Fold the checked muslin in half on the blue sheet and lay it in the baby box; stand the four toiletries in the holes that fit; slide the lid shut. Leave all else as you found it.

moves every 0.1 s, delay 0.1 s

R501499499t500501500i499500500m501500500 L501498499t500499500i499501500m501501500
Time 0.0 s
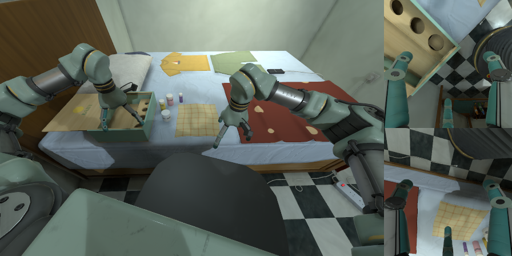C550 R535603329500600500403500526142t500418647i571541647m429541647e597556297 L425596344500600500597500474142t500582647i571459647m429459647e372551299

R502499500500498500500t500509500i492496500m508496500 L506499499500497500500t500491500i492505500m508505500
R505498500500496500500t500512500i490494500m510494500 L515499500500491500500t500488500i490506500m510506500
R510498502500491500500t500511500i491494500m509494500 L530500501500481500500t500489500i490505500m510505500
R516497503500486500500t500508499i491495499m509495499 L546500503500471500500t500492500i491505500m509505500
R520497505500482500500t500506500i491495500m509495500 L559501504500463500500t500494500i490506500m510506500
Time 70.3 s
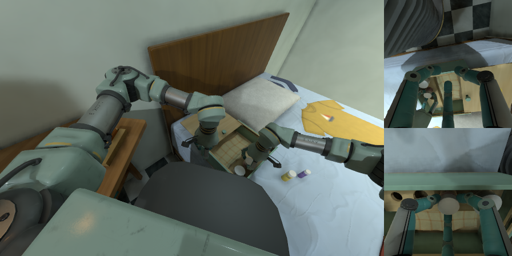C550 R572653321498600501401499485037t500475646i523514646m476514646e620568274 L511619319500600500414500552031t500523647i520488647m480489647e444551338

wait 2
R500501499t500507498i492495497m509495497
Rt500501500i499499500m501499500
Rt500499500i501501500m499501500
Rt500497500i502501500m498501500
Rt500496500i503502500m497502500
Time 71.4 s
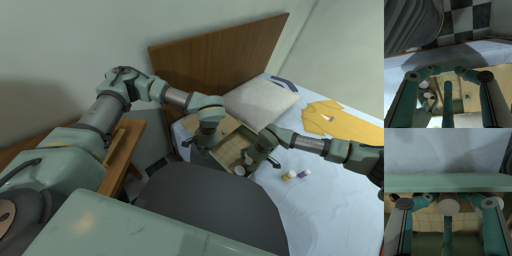C550 R572654321498600501401499485051t500467647i528517646m470517646e620569274 L511619319500600500414500552031t500523647i520488647m480489647e444551338

hold
R499495500
R499489500
R499479499
R500467499
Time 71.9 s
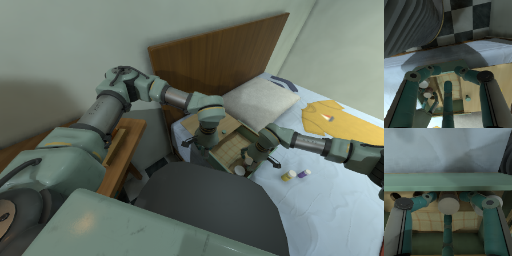C550 R572653321498600501401499485052t500466647i529517646m470517646e620568274 L511619319500600500414500552031t500523647i520488647m480489647e444551338

R504459499500497500500
R512459499500490499500
R521466498499480499500
R532478497499470499500
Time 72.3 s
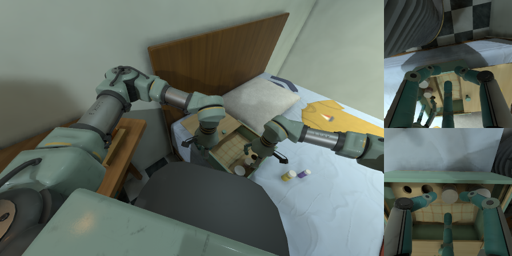C550 R574641321499600502402499480052t500466647i529517646m470517646e622562273 L511619319500600500414500552031t500523647i520488647m480489647e444551338

R539488497499461499500
R544495497499456499500
R546499497499454499500
R545501497499453499500e510486486
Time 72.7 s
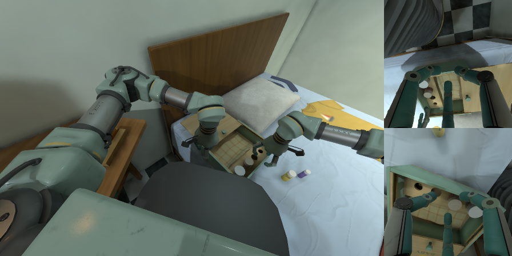C550 R588638321499600500421500439052t500466647i529517646m470517646e628554267 L511619319500600500414500552031t500523647i520488647m480489647e444551338

R544503497500457499500
R542507497500465499500
R540511498500476500500
R538516498
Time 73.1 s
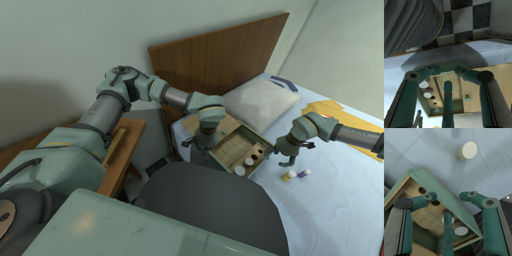C550 R600639320500600500449500414052t500466647i529517646m470517646e630552264 L511619319500600500414500552031t500523647i520488647m480489647e444551338

R534518498500494500500
R527517498
R518512498
R509507498
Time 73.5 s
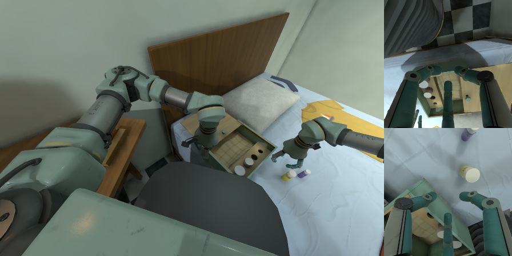C550 R610645320500600500456499410052t500466647i529517646m470517646e632554260 L511619319500600500414500552031t500523647i520488647m480489647e444551338

hold
hold
hold
R499491500
R500483499500501500500
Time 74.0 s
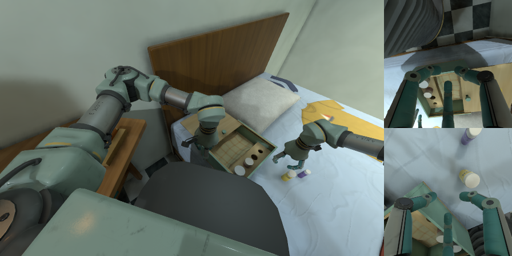C550 R612646319500600500456500410052t500466647i529517646m470517646e632555260 L511619319500600500414500552031t500523647i520488647m480489647e444551338

R501474498500506500500
R502470495500513500500
R504475493500526499500
R505483492500537499500
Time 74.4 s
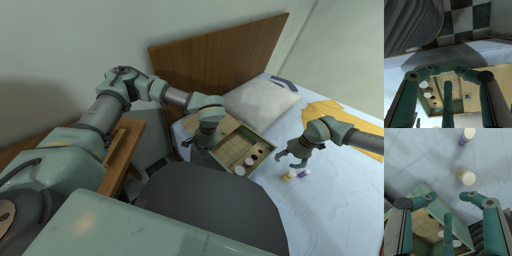C550 R612641319500600500452500412052t500466647i529517646m470517646e633552258 L511619319500600500414500552031t500523647i520488647m480489647e444551338

R506492490500546500500
R507498489500549500500
R509503487500548500500
R511508484500543500500e505508486
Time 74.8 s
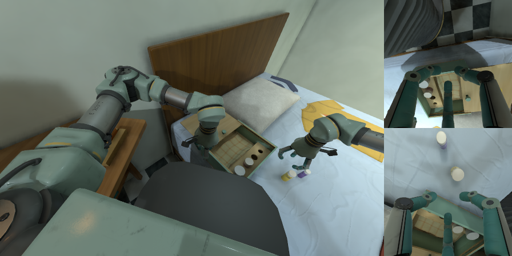C550 R614637317500600500420500440052t500466647i529517646m470517646e635552254 L511619319500600500414500552031t500523647i520488647m480489647e444551338

R516514480501531499500e506507483
R519520476
R518520477
R514517481500502500500
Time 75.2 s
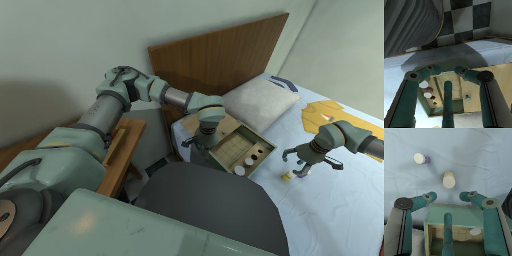C550 R619641311500600500403501474052t500466647i529517646m470517646e637554249 L511619319500600500414500552031t500523647i520488647m480489647e444551338

R508510488
hold
hold
hold
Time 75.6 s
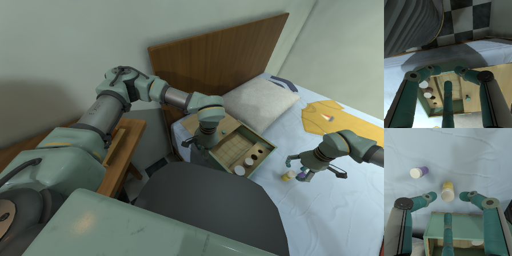C550 R622646307500600500403500476052t500466647i529517646m470517646e638556245 L511619319500600500414500552031t500523647i520488647m480489647e444551338

hold
R499503499
R499508499
R499516500
R499521500
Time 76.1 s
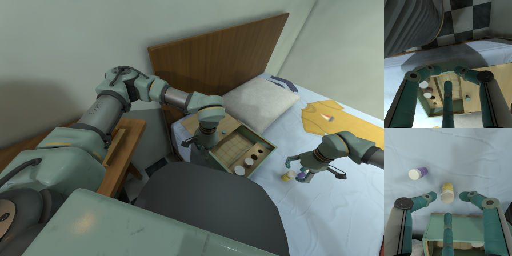C550 R622648306500600500403500476052t500466647i529517646m470517646e638556245 L511619319500600500414500552031t500523647i520488647m480489647e444551338

R499521500
R499517500
R499510500
hold
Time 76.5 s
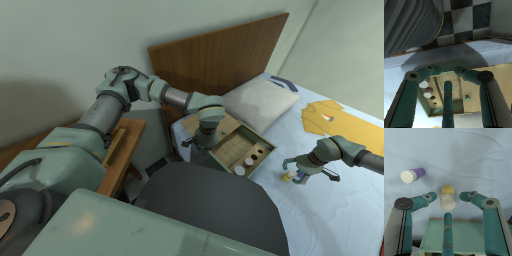C550 R622654307500600500403500476052t500466647i529517646m470517646e637560247 L511619319500600500414500552031t500523647i520488647m480489647e444551338

hold
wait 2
Rt500505500i497498500m504498500
hold
Rt500505500
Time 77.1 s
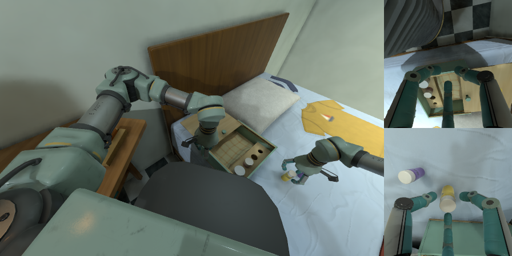C550 R622655307500600500403500476048t500469647i528517646m472516646e637561247 L511619319500600500414500552031t500523647i520488647m480489647e444551338

Rt500505500i497498500m504498500
Rt500505500
Rt500505500i497498501m504498500
Rt500505500i497498501m504498500
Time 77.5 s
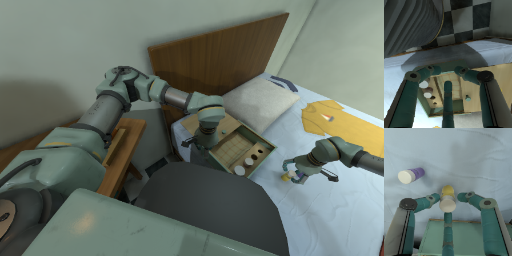C550 R622655307500600500403500476039t500474647i525515646m476514646e637561247 L511619319500600500414500552031t500523647i520488647m480489647e444551338

Rt500505500i497498500
Rt500505500i496497500m503498500
Rt500499500i495497500m504498500
R500494499t500499500m499500500
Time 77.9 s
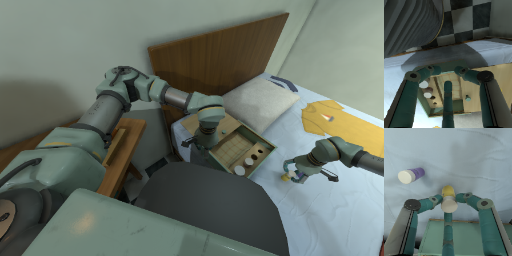C550 R622655307500600500403500476031t500480647i522513647m479513646e637561247 L511619319500600500414500552031t500523647i520488647m480489647e444551338

R500485499t500504498i496498498m504498498
R500471499t500510496i490495495m510494495
R499453500t500514494i485492492m517491492
R499440500i485491492m517490492
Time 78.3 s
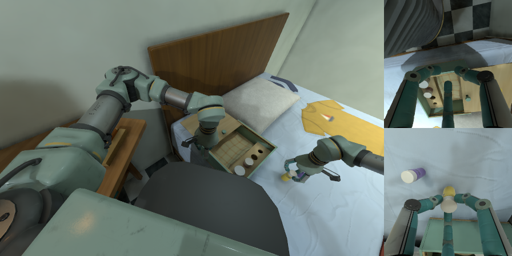C550 R622652307500600500403500476028t500481646i520511646m479512646e637559246 L511619319500600500414500552031t500523647i520488647m480489647e444551338

R498432500t500512495
R492432504i485492492
R481437512m516491492
R465450523e492478526
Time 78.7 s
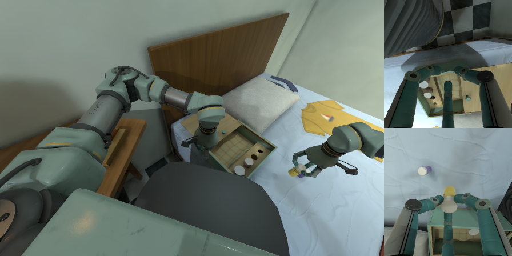C550 R622634307501600501403501476026t500482646i519511646m480512646e639551242 L511619319500600500414500552031t500523647i520488647m480489647e444551338

R450467533e484485546
R439482540e478490556
R433492544
R433499544
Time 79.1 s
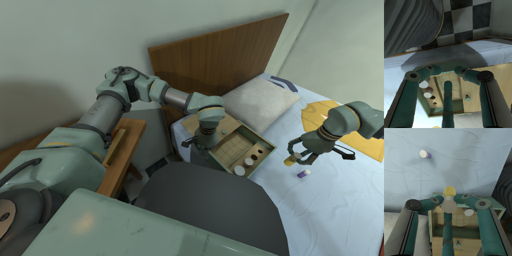C550 R610622316500600500403501476026t500482646i519511646m480512646e636545252 L511619319500600500414500552031t500523647i520488647m480489647e444552338

R435504543500500501500
R446515535
R463527523
R479537512
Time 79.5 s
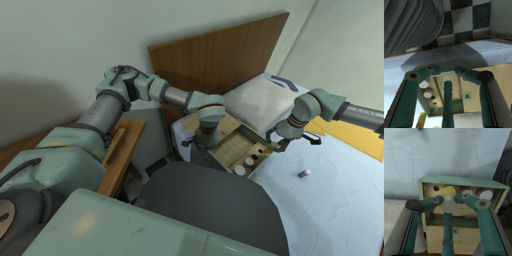C550 R590622329500600500403500476026t500482646i519511646m480512646e626546270 L511618319500600500414500552031t500523647i520488647m480489647e444551338

R491542504
R497540501
R499532500
R499521499
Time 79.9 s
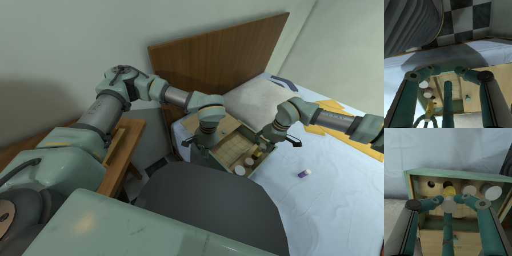C550 R585634332500600499403499476026t500482646i519511646m480512646e622553275 L511618319500600500414500552031t500523647i520488647m480489647e444551338

R499511499
hold
hold
Ri485493493m517492492
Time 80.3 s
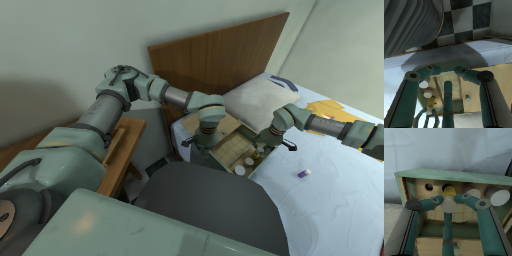C550 R585640332499600500403499476026t500482646i519511646m480512646e621557275 L511618319500600500414500552031t500523647i520488647m480489647e444551338

hold
hold
R500499500500500501500
R500502500501500503500
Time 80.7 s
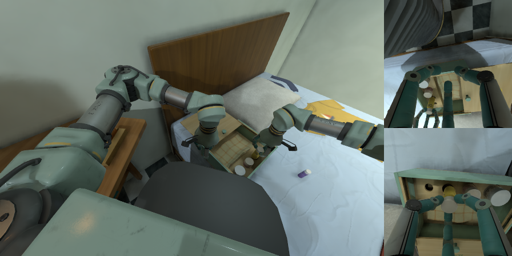C550 R585640332499600500403499476026t500482646i519511646m480512646e621557275 L511618319500600500414500552031t500523647i520488647m480489647e444551338

R501504501502501504500
R501506500502500505500
R501506500
R500506499501500502500
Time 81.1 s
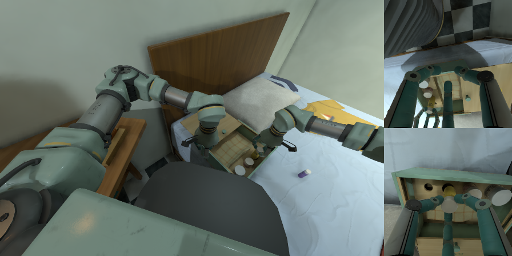C550 R586641332496600501403496476026t500482646i519511646m480512646e622559274 L511618319500600500414500552031t500523647i520488647m480489647e444551338

R499506499
R499507499
R499498499i485494493
hold
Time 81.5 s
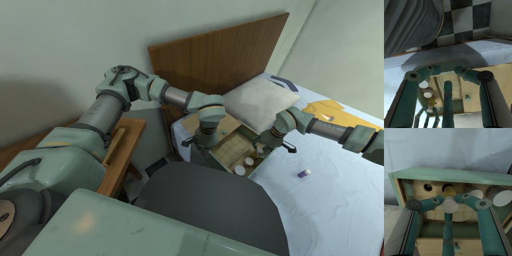C550 R586642333494600502403495476026t500482646i520511646m481512646e623560274 L511618319500600501414500552031t500523647i520488647m480489647e444551338

hold
Ri484494493
hold
hold
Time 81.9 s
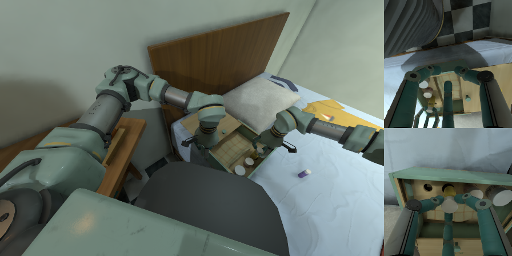C550 R586642332494600502403495476026t500482646i520511646m480513646e623560273 L511618319500600500414500552031t500523647i520488647m480489647e444551338

hold
R499500500
R499501500
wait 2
R499501499
hold
R499500500
R500499500
R500499499
R500498498
